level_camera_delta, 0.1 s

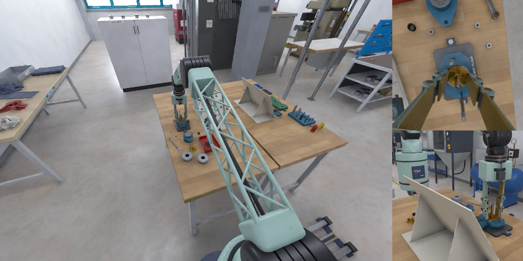R -128 786 1039, 0 100 0, -100 0 0, 49. Camera 858, 0 66 75, 100 0 0

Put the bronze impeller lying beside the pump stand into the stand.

R500500500500500500513
